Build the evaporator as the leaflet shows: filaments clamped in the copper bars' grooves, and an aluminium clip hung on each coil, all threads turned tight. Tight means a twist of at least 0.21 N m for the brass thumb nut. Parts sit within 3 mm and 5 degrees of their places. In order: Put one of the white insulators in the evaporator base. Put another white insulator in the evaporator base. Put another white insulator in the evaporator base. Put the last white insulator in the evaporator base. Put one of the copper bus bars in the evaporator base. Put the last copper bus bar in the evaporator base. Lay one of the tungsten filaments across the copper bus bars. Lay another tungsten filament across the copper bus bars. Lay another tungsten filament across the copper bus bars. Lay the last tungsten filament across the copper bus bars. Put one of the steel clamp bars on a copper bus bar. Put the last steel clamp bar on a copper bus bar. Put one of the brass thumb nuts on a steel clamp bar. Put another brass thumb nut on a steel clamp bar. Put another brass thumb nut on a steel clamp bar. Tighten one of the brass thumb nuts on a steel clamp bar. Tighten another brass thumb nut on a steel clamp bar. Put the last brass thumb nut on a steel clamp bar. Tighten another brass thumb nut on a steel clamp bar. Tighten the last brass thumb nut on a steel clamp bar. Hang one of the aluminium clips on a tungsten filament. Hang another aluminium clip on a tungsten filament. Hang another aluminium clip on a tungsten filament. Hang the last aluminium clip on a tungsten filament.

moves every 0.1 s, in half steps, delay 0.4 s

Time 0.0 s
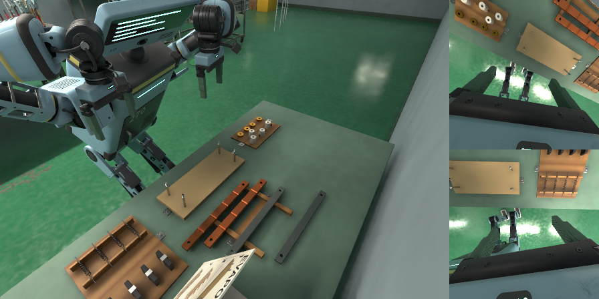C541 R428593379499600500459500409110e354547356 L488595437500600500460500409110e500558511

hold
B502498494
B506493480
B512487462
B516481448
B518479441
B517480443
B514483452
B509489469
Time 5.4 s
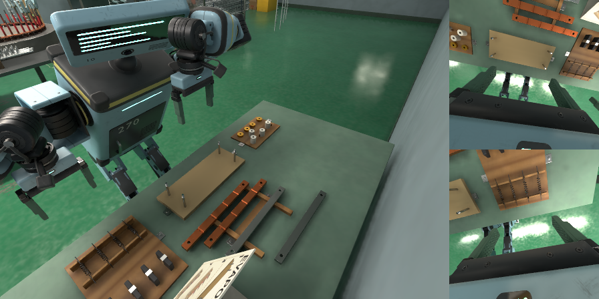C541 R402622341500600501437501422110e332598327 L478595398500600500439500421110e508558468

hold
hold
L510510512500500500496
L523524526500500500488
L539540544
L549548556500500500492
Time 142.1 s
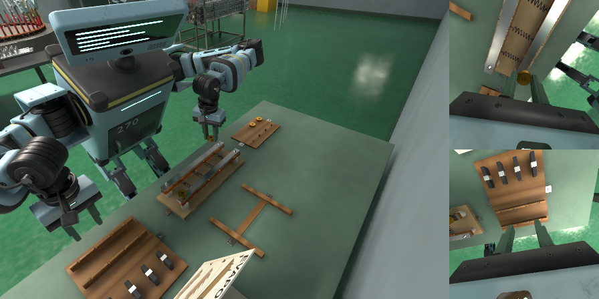C541 R418628324499600501438500422042e345596323 L482643423501600501408500540028e524582483

L432500411e442494407
L433500413e437500412
L436502419e436504422
L445504427
L461514446
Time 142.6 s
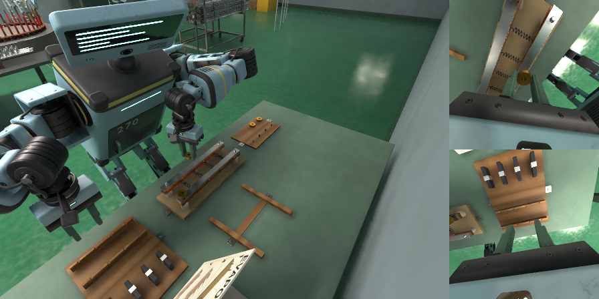C541 R418628324499600501438500422042e345596323 L463643399501600501408500540028e511581455

L475526466
L489522484
hold
hold
hold
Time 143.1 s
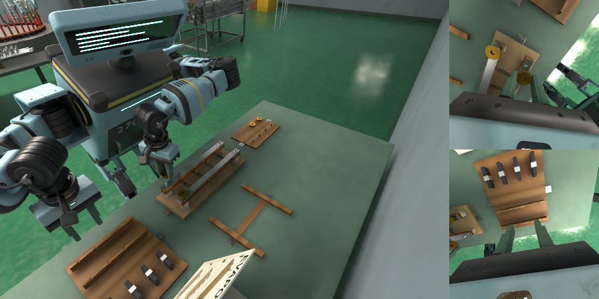C541 R418628323499600501438500422042e345596323 L449645381501600501408501540028e498583440

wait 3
L500502502
L503506504
L503508506
L503508506500500502500
L501510506
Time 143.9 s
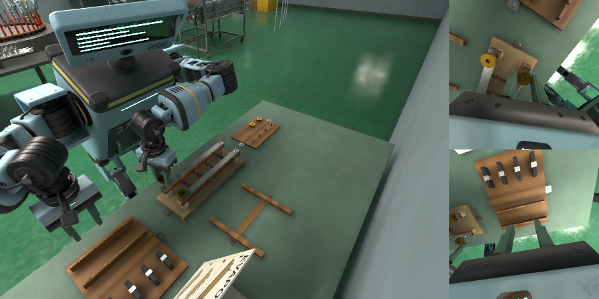C541 R418628324499600501438500422042e345596323 L448648379501600500408501540028e497585438

L503510506
L503510506
L503510504
L500510502
L500510500
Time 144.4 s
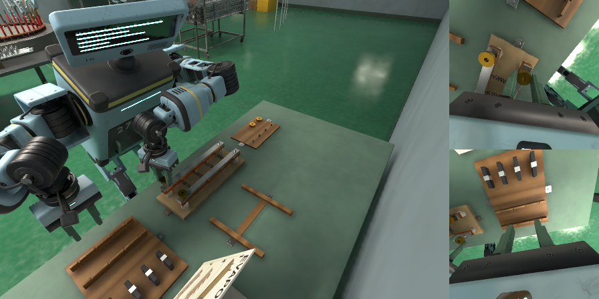C541 R418628324499600501438500422042e345596323 L448650381500600501408500540028e498587439

L498510500
L498510500
L500500500
hold
hold
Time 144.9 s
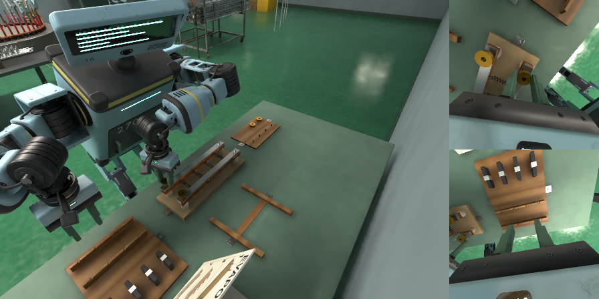C541 R418628324499600501438500422042e345596323 L449653381500600501408500540027e499588439

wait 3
R508504509500480500500 L500500500500500500514
R517506517500458500500 L502498500
R530510527500432500500 L505484507
R537514536500412500500 L514470518500498500500
R543516543500398500500e545502491 L530474539500486500500
